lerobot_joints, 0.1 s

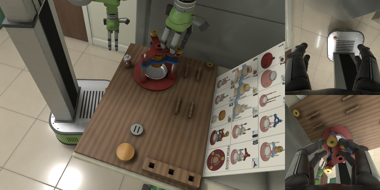R joints 10 -29 88 51 124 143 -116, 455 -265 1032, 0 0 -100, -65 -76 0, 32, tips 19 -24 147, 18 24 147, -18 24 146, -18 -24 146. L joints -16 -31 3 94 158 78 -96, 208 161 696, 0 0 -100, 0 -100 0, 126, tips 18 74 147, 18 -74 147, -18 -74 147, -18 74 147. Torso joints 827. Base. Camera 303 -825 1526, 6 58 -81, 100 -2 6
{"right_j1.pos": 10.1, "right_j2.pos": -29.0, "right_j3.pos": 88.1, "right_j4.pos": 51.4, "right_j5.pos": 123.7, "right_j6.pos": 143.0, "right_j7.pos": -116.0, "right_grip.pos": 25, "right_thumb_x.pos": 18.8, "right_thumb_y.pos": -23.7, "right_thumb_z.pos": 147.0, "right_index_x.pos": 18.4, "right_index_y.pos": 24.0, "right_index_z.pos": 146.8, "right_middle_x.pos": -18.4, "right_middle_y.pos": 23.7, "right_middle_z.pos": 146.3, "right_ring_x.pos": -18.4, "right_ring_y.pos": -23.7, "right_ring_z.pos": 146.4, "left_j1.pos": -15.9, "left_j2.pos": -30.8, "left_j3.pos": 3.2, "left_j4.pos": 93.9, "left_j5.pos": 157.8, "left_j6.pos": 78.4, "left_j7.pos": -96.3, "left_grip.pos": 100, "left_thumb_x.pos": 18.4, "left_thumb_y.pos": 74.0, "left_thumb_z.pos": 146.6, "left_index_x.pos": 18.4, "left_index_y.pos": -74.1, "left_index_z.pos": 146.5, "left_middle_x.pos": -18.4, "left_middle_y.pos": -74.0, "left_middle_z.pos": 146.6, "left_ring_x.pos": -18.4, "left_ring_y.pos": 74.1, "left_ring_z.pos": 146.5, "t1.pos": 826.7, "forward.pos": 0.0, "left.pos": 0.0, "turn_left.pos": 0.0}

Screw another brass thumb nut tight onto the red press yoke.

{"right_j1.pos": 11.5, "right_j2.pos": -29.9, "right_j3.pos": 88.9, "right_j4.pos": 51.2, "right_j5.pos": 124.3, "right_j6.pos": 142.3, "right_j7.pos": -147.8, "right_grip.pos": 25, "right_thumb_x.pos": 18.8, "right_thumb_y.pos": -23.6, "right_thumb_z.pos": 147.0, "right_index_x.pos": 18.4, "right_index_y.pos": 23.9, "right_index_z.pos": 146.9, "right_middle_x.pos": -18.4, "right_middle_y.pos": 23.1, "right_middle_z.pos": 145.8, "right_ring_x.pos": -18.4, "right_ring_y.pos": -23.1, "right_ring_z.pos": 145.9, "left_j1.pos": -15.9, "left_j2.pos": -30.7, "left_j3.pos": 3.1, "left_j4.pos": 93.9, "left_j5.pos": 157.9, "left_j6.pos": 78.4, "left_j7.pos": -96.3, "left_grip.pos": 100, "left_thumb_x.pos": 18.4, "left_thumb_y.pos": 74.0, "left_thumb_z.pos": 146.6, "left_index_x.pos": 18.4, "left_index_y.pos": -74.1, "left_index_z.pos": 146.5, "left_middle_x.pos": -18.4, "left_middle_y.pos": -74.1, "left_middle_z.pos": 146.5, "left_ring_x.pos": -18.4, "left_ring_y.pos": 74.1, "left_ring_z.pos": 146.5, "t1.pos": 827.0, "forward.pos": 0.0, "left.pos": 0.0, "turn_left.pos": 0.0}
